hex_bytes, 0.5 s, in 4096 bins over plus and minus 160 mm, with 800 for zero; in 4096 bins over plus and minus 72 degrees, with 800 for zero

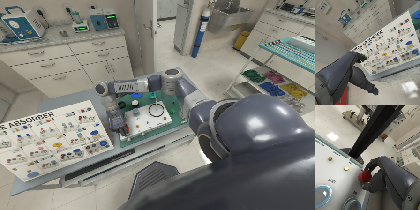R -179 540 238, 0 100 0, 37 0 -93, 38, tips 15 20 125, 24 73 125, 6 72 125, -10 40 66, -22 39 60. L -463 320 -12, 1 100 0, 50 0 -86, 96, tips 15 12 123, 21 -106 124, 4 -106 125, -13 -107 122, -28 -104 102. Base. Head -30 54. Camera 629, 0 81 59, 100 0 0

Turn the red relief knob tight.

80B803809803802E0EC9F8198CB7D07EB7A27EE8007A47DB8008067CD80D80D7D380B8007FC800800800000800800800800800800800800800800800800800800800800800800800800
